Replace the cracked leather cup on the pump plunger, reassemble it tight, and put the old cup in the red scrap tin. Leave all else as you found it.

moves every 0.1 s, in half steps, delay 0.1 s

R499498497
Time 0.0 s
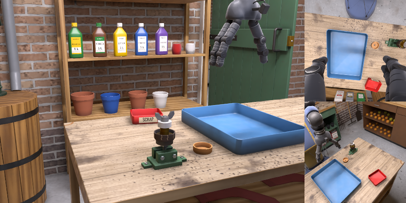C513 R568518479499600500409499458152t500408677i515590678m485590678e676416456

B500500505
B500500518
B500500535
B500500549
B500500559
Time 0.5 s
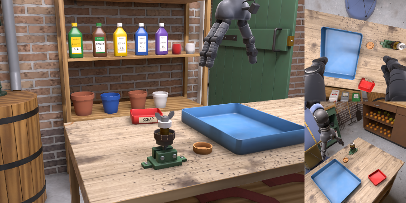C513 R556518474499600499413499451152t500408677i515590678m485590678e668416459

B500500565
R501496496 B500500564
B500500558
B500500548
B500500533
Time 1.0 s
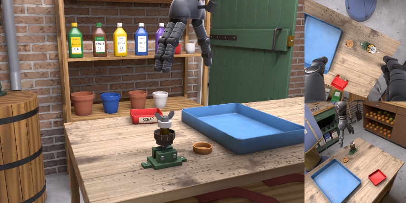C513 R521518453500600500426500433152t500408677i515590678m485590678e634416464

B500500516
hold
hold
hold
hold
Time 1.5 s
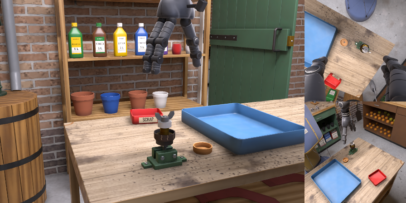C513 R516518448500600499429499429152t500408677i515590678m485590678e625416464

R496504492500502500500t500507500i500494500m500494500
R496508488500504500500t500512500i500488500m500488500
R495512485500506500500t500511500i500489500m500489500
R493514485500508500500t500509499i500490499m500490499
R491514484500508500500t500507499i500489499m500489499
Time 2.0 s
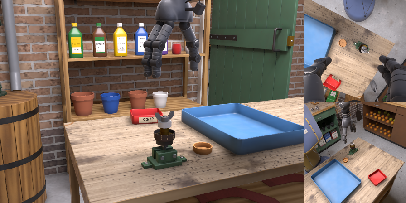C513 R515521446500600499427499432135t500420677i515578679m485578679e623417465

R491514484500506500500t500506500i500489500m500489500
R493514483500506500500t500506500i500488500m500488500
R493514483500508500500t500507500i500488500m500488500
R491514484500508500500t500508500i500488500m500488500
R491516484500508500500t500508500i500488500m500488500
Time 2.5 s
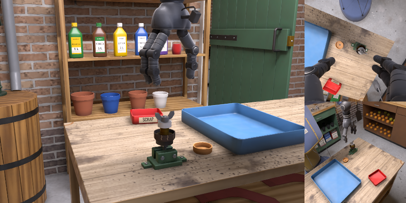C513 R512525442500600499422500438106t500431677i515560678m485560678e619420466

R493516483500506500500t500509500i500488500m500488500
R493514483500506500500t500509500i500488500m500488500
R491514484502508501500t500509500i500488500m500488500e487508502
R491516484502508501500t500509500i500488500m500488500e487508502
R493516483500506500500t500510500i500488500m500488500e485512505
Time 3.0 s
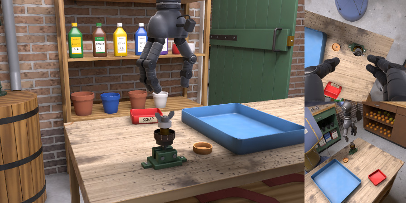C513 R510530439500600500418500443078t500443677i515543678m485543678e615422466

R493514483500506500500t500512500i500495500m500495500e487512508
R493514485500508500500t500512500i500495500m500495500e487512506
R492512487500506500500t500512500i500497500m500497500
R495506490500504500500t500504500i500499500m500499500
Rt500506499i500493499m500493499
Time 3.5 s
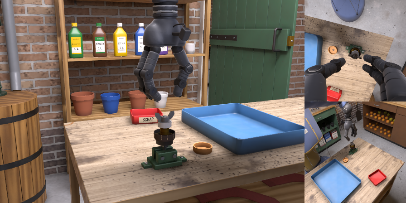C513 R508534435500600500414500448047t500462677i515532678m485532678e611424467

Rt500504500i500499500m500499500
Rt500505500
Rt500507499i500496499m500496499
Rt500502500i500501500m500501500
hold
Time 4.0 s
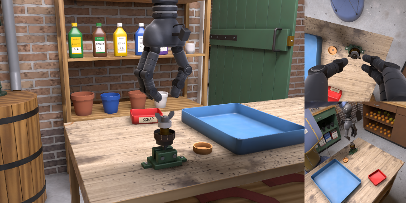C513 R508535435500600500414500449036t500469676i515528677m485528677e611424467

hold
R499498496
R498496493
hold
hold
hold
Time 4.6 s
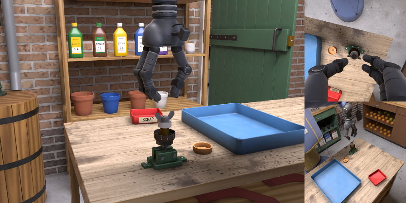C513 R508534435500600500414500449039t500469676i515530678m485530678e611424466

R499504491
R498510482
R496520471500498500500
R494530464
R497540473
R498542487e485522512
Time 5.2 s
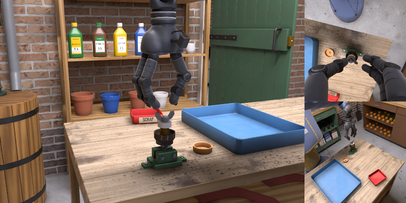C513 R507539429500600500415500448039t500469676i515530678m485530678e607427467

R500534494e492518512
R501520498e496514511
R504508508e504510512
R507502515e511506510
R504498518
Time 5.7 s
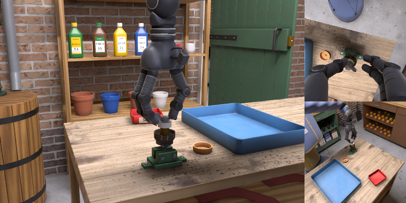C513 R507547429500600500415500448039t500469676i515530678m485530678e605430469

R500498519
R493498521t500499500
R487498523
R478496520
R474498514t500499500
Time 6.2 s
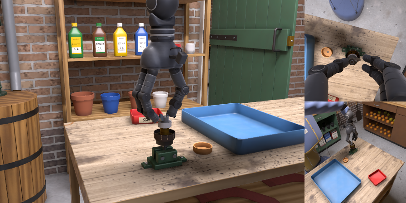C513 R506547435500600499414500448039t500468676i515530678m485530678e606431470

R481498506
Rt500501500
hold
Rt500502500
R497498497
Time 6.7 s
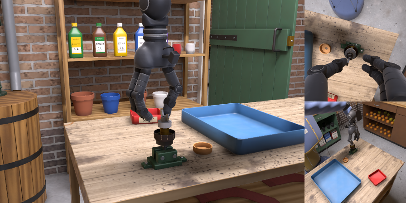C513 R502547437500600499415500448042t500466677i515530678m485530678e604432469

R480498495t500503500
R464496489e469502485
R461496467e461500478
R474496442t500504499e465500479
R508496435e492498493
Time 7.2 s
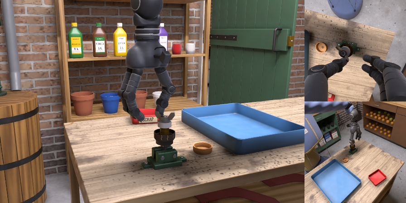C513 R497547435500600499414500448042t500466677i515530678m485530678e598432466

R544496448t500504498e522496510
R562496486499500502500t500502499e546498527
R561498526e556504535
R530500553t500498501e539510529
R493500561t500496501e510512514
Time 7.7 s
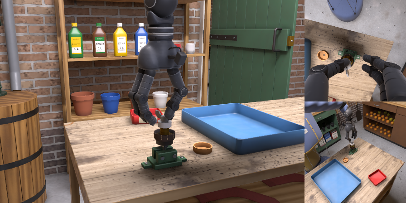C513 R506547428499600500415499448035t500473675i515530678m485530678e605430469

R455498541t500495502e474510495
R437498511t500495501e450508480
R442498471e444504474
R466496441t500501500e456502476
R506494434t500503500e487498489
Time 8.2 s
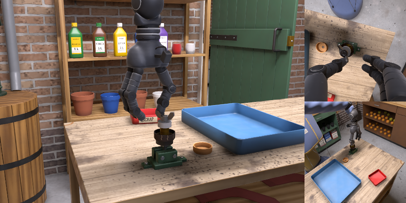C513 R498547437500600499415500448043t500465677i515530678m485530678e598432466

R543496445t500504500
R562496482
R563498520
R533498550e541504527
R497498563e515506512
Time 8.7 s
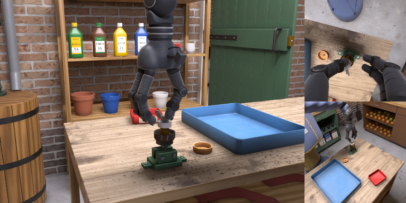C513 R506546428499600500415499448037t500471677i515530678m485530678e604431469

R459498545t500497500e479508494
R437498516t500497500
R441498475
R463498444
R502494435t500504499e484496486
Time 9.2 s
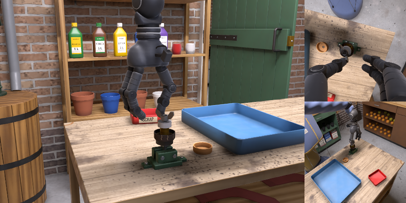C513 R497547435500600499415499448043t500464677i515530678m485530678e599432467

R540494442e514492503
R563494478t500504499e541496523
R564498517e554502532
R536500547
R501500562t500497501
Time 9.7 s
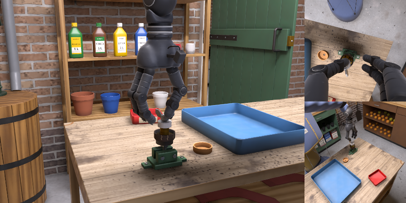C513 R506546428499600500415499448036t500472675i515530678m485530678e604430468

R462500548t500496501
R438498518t500496501
R440496478e443500469
R459496447e454496469
R498494434e480496484
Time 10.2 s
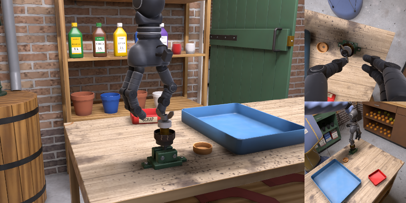C513 R498546437500600499415499448043t500465677i515530678m485530678e599432467

R536496441t500504499e511496504
R560494475
R564496512t500501500
R540498544
R506500560t500498501
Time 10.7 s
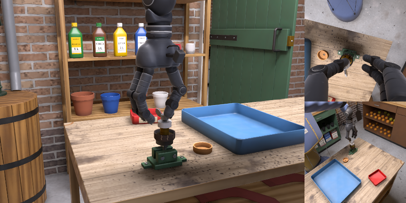C513 R505546427499600500415499448037t500471676i515530678m485530678e604430468

R478500545t500497501e495506502
R467498522
R477496505
hold
hold
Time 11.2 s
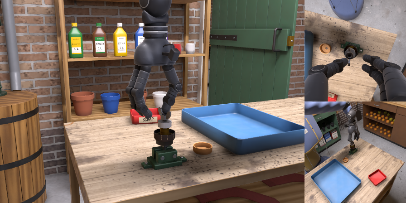C513 R502546437500600499415499448040t500468677i515530678m485530678e604431469

hold
R517502495500494500500t500504500i500496500m500496500
R532506492500486500500t500503499i500499500m500499500
R532506492500484500500t500506498i500496499m500496499
R522506491500486500500t500505500i500496500m500496500
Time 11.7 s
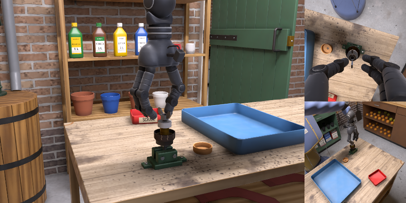C513 R506547437500600499417499444035t500471676i515528678m485528678e607431471

R509504493t500503501
R502500494500496500500t500502501i500497501m500497501
Ri500499500m500499500
Rt500504498i500497499m500497499
Rt500505500i500495500m500495500
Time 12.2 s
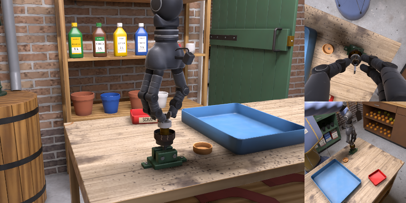C513 R509548436499600499422499438026t500476676i515524678m485524678e609432472

hold
Ri500496501m500496501
Rt500504500i500495500m500495500
Rt500504500i500495500m500495500
Rt500499500i500495500m500495500
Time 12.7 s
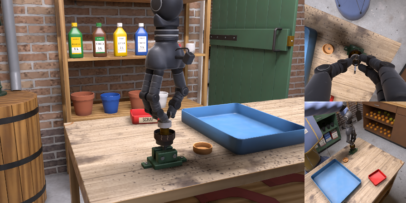C513 R509548436499600499422499438015t500481676i515518678m485518678e609432472

Ri500495500m500498500
Rt500499500i500495500m500500499
Ri500494500
R501498498t500502499i500499499m500498499
Rt500506498i500498498m500495499
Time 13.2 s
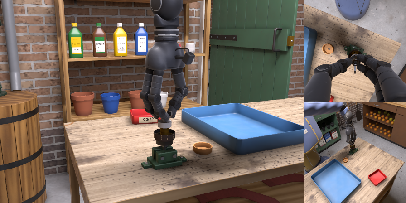C513 R509548436499600499422499438012t500480677i515512679m485516678e609432472

Rt500508497i500496497m500493498
Rm500495499
Rt500505498i500496499m500496499
Ri500497499
Rt500504499
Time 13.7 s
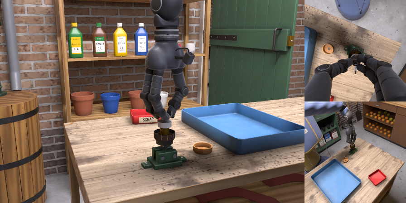C513 R509548436499600499422499438009t500481676i515512678m485515678e609432472

hold
hold
R501484498
R499470497
R496452492501502498500e505476480
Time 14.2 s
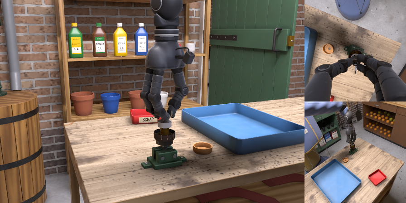C513 R509548436499600499422499438010t500481676i515512678m485515678e609431472

R489444483e497470473
R466466458502506501500e468486471
R446500436502510501500e436506471
R437522427500510500500t500505498i500496499m500495498e422518470
R441530428500510500500i500497499e423522472
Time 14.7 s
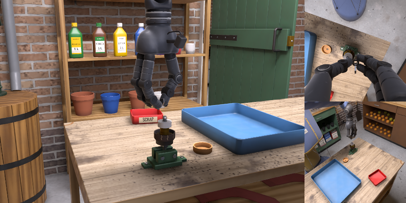C513 R504538430499600500420499441010t500481676i515512678m485515678e603427464

R450546438500510500500e428532481
R463564449499508502500t500506498i500496498e435544492
R477582469499504502500i500495498m500494498e449552507
R489590483t500507498e460556517
R498592493e467558522
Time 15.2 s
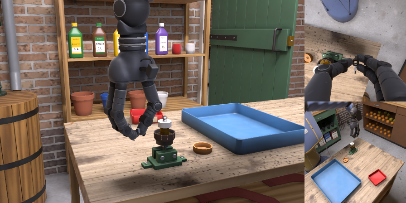C513 R489554414500600500415500448009t500481676i515512678m485514678e584435459

R501588496e474554520
R501568496
R501548498
R499528497
R499518497t500504498i500497499m500496498
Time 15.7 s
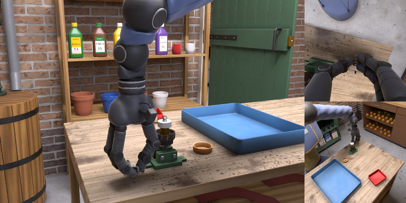C513 R489576413500600500415500448009t500482677i515512678m485514678e577448463

R501508498t500501500i500499500m500499500
Rt500499500i500501500m500501500
Rt500498500i500502500m500502500
Rt500497500i500503500m500503500
Rt500496500i500505500m500504500
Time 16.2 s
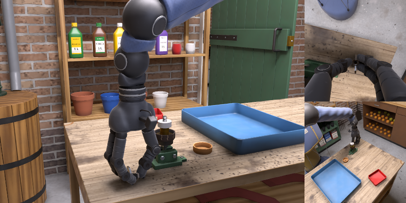C513 R489579413500600500415499448012t500480677i515513678m485516678e576450464

Ri500508500m500505500
Rt500499500
R499496496t500498500i500506500m500504500
R499486496t500494500i500508500m500508500
R501470498t500497500i500504500m500504500
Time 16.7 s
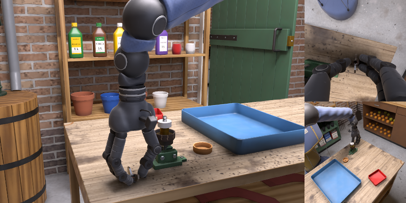C513 R489578413500600499415499448023t500476677i515522678m485522678e576450464

R500444500t500494500i500507500m500507500e516470491
R501422498e522456487
R501408498e525452483
R502402501e529450483
R509404510e536452487
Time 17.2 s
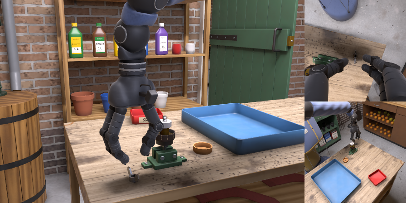C513 R489562413499600500415499448039t500469677i515530678m485530678e582440461

R520410522e544456496
R535428540e555466511
R548446555e566476524
R559466568e571486532
R561482568e568496535
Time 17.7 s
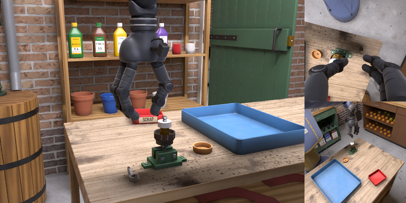C513 R495542420499600499415499448040t500468677i515531678m485531678e597428463

R552508557e551508535
R536534541
R519550519
R505554504t500505500i500496500m500496500
R501542498t500506500i500489500m500489500
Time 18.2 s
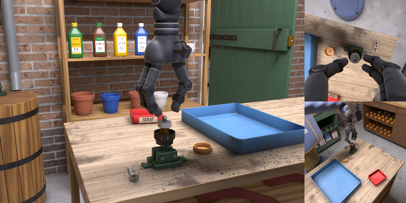C513 R509546436499600499415499448040t500468677i515531678m485531678e609431472

R501524496t500506500m500494500
R501508496t500506500i500495500m500495500
Rt500503499i500500499m500499499
Rt500506498i500497499m500496499
Rt500509497i500494498m500492498
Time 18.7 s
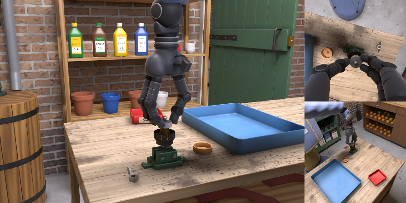C513 R509552436499600500415499448027t500474677i515523678m485524678e607435474

R499498497t500509497i500493498m500492498
R499486497t500510497i500492498m500491498e502492494
R501470496e508484490
R501452496e512480490
R496444501i500493498e511478487
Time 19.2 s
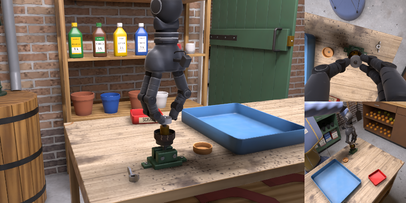C513 R509548436500600499415499448025t500475677i515522678m485523678e608433473

R479448512e496480482
R456458527e478488479
R435488540e455506482
R423518549e439524487
R423542549e432536493
